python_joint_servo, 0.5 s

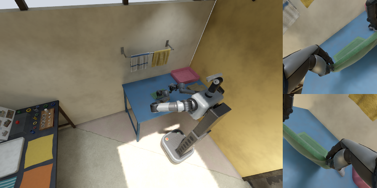R joints 18 32 -47 109 1 -69 55, 551 -84 164, 9 0 -100, 99 10 9, 0, tips 18 40 123, 24 57 124, 6 57 125, -13 49 121. L joints 44 61 -79 117 11 -59 89, 544 132 167, 9 -1 -100, -99 4 -9, 0, tips 18 -40 123, 24 -57 125, 6 -57 124, -13 -51 121. Torso joints 799. Base. Camera -288 944 1469, 56 -35 -75, -48 -88 5
right.servo_j([0.315, 0.558, -0.828, 1.908, 0.019, -1.206, 0.955])
right.gripper.move(0.000)
right.move_thumb(0.018, 0.040, 0.123)
right.move_index(0.024, 0.057, 0.124)
right.move_middle(0.006, 0.057, 0.125)
right.move_ring(-0.013, 0.049, 0.121)
left.servo_j([0.772, 1.063, -1.383, 2.035, 0.192, -1.038, 1.552])
left.gripper.move(0.000)
left.move_thumb(0.018, -0.040, 0.123)
left.move_index(0.024, -0.057, 0.125)
left.move_middle(0.006, -0.057, 0.124)
left.move_ring(-0.013, -0.051, 0.121)
torso.move(0.799)
base.move(0.000, 0.000, 0.000)

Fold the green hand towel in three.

right.servo_j([0.421, 0.523, -0.801, 1.789, 0.118, -1.203, 0.905])
right.move_thumb(0.023, 0.077, 0.102)
right.move_index(0.022, 0.035, 0.114)
right.move_middle(0.006, 0.042, 0.118)
left.servo_j([0.854, 1.018, -1.379, 1.923, 0.312, -0.991, 1.488])
left.move_thumb(0.023, -0.078, 0.102)
left.move_index(0.022, -0.034, 0.113)
left.move_middle(0.006, -0.047, 0.119)
torso.move(0.798)
